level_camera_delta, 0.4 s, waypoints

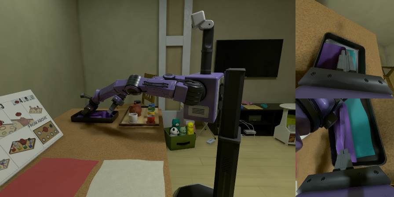R -272 349 1125, -57 78 -25, 10 37 92, 2. L -463 358 1144, -69 65 31, 9 -34 94, 2. Base. Camera 410, 0 22 98, 100 1 0

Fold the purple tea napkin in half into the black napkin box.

R502518518500499499501 L502514518500500501501 B500500500
